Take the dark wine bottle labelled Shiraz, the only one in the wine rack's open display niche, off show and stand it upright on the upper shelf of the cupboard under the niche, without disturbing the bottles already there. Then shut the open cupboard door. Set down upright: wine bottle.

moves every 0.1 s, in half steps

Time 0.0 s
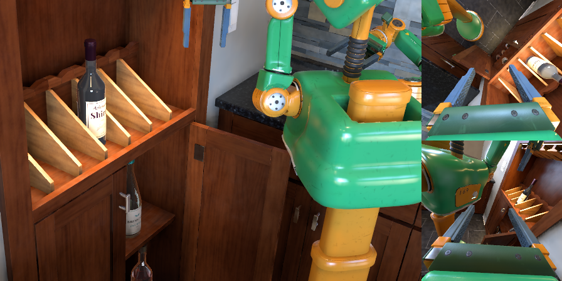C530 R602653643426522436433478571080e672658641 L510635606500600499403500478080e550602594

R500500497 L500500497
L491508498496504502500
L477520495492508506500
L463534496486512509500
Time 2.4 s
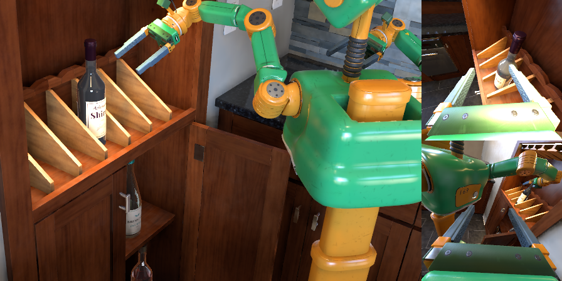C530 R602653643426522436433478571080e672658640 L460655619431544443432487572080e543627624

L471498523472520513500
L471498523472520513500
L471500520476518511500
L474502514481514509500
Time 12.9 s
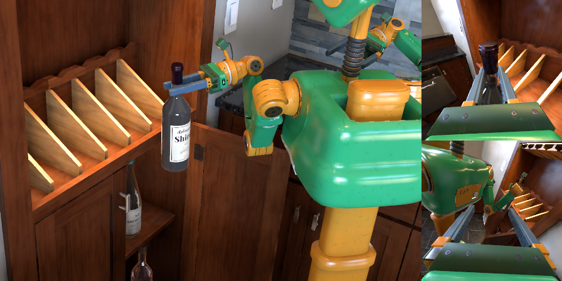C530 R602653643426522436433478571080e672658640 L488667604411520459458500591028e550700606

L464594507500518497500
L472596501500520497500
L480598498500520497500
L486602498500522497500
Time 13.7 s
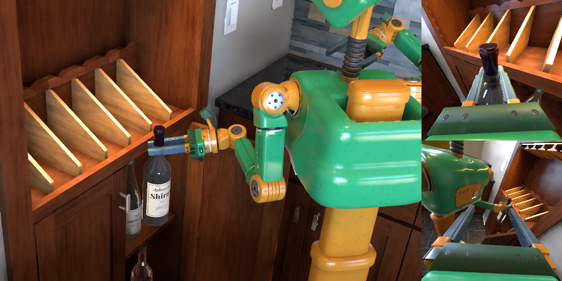C530 R602653643426522436433478571080e672658640 L477715605402520491491500600028e554707564

L500586503498520496500e485490457
L501564501498514496500
L503542500500510497500
L504520498500506497500
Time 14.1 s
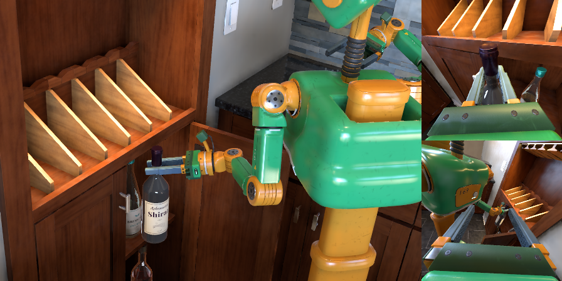C530 R601653643426522436433478571080e672658640 L476728606402521502502500600028e551706557

hold
hold
hold
hold
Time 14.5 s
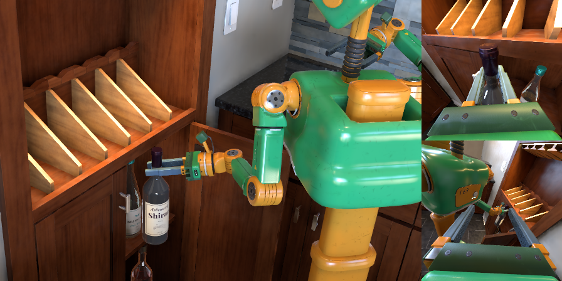C530 R602653643426522436433478571080e672658640 L476728606402522502502500600028e551705557

R506508497e499508501 L504502498e500510503
R506522497e499524501 L504516498e500524503
R504538498e499536501 L504532498e499536501
R504548498e499544501 L504544498e500542503
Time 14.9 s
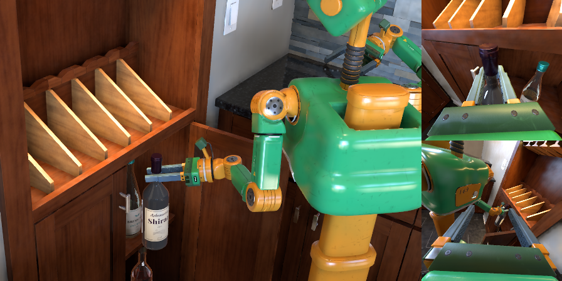C530 R602660643426522436433478571080e672663640 L476735606402521502502500600028e551710557

R506550497e500546500 L504546498e500542503
R504544496e499542501 L506536497e501540501
R506540497e499540501 L506532497e501540501
R506540497e497540503 L504534498e499540501
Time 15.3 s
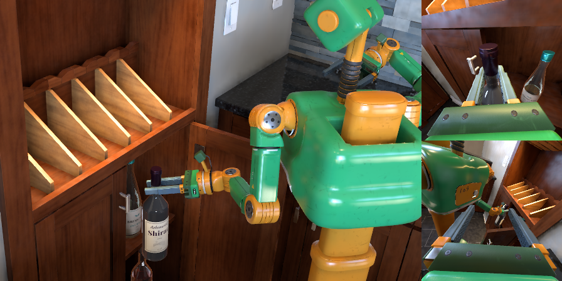C530 R602670643426522436433478571080e672672640 L476745606402522502502500600028e551719557

R504538498e497538503 L504532498e499540501
R504536498e497538503 L504532498e500540500
R506532497e497538503 L504528498e500540500
R504524496e497532503 L504516498e500536500
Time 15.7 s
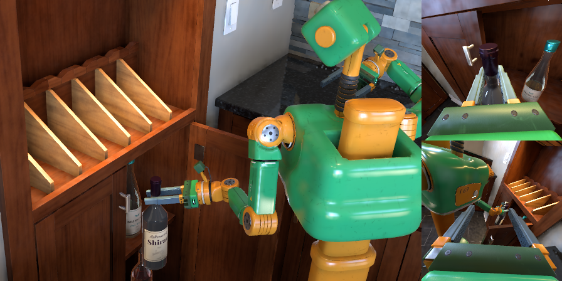C530 R602677643426522436433478571080e672681640 L477753606402522502502501600028e551728557

hold
hold
hold
hold
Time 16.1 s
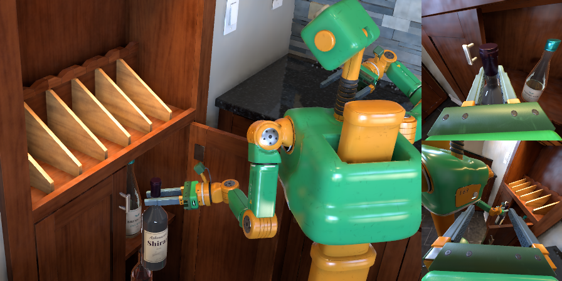C530 R602678643426522436433478571080e672683640 L477753606402521502502500600028e551730557

hold
L492498515501504501500
L479502532501510501500
L467504546500514500500
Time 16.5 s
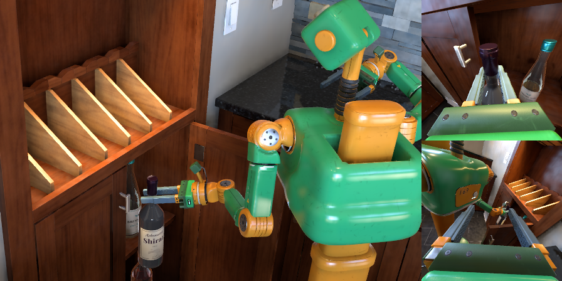C530 R602678643426522436433478571080e672683640 L473754611402521507507500600028e549731559

L457506550499518499500
L450506549500518500500
R506500497 L446504545500516500500
L445502540500514500500
